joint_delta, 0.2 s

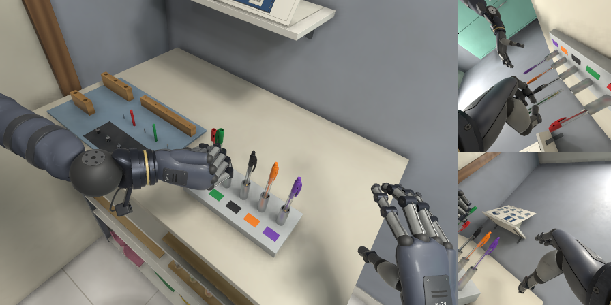R joints 11 61 -39 94 25 38 30, 542 -253 180, 67 61 -42, 31 28 91, 96, tips 15 -12 123, 21 106 124, 4 106 125, -13 107 122, -28 104 102. L joints 39 39 -84 118 -41 -45 3, 512 28 166, 99 6 -14, -6 100 2, 0, tips 18 -35 106, 19 -54 107, 7 -44 65, -10 -42 57, -22 -41 52. Torso joints 816. Base. Camera 214 -182 553, 58 38 -72, 61 -79 8

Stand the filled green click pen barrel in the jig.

R499500500500500501499500t500500500i500500500m500500500r500500500l500500500 L520491501463506524519501t500498499i501503499m500500500r500500500l501500501 T501 B500500500
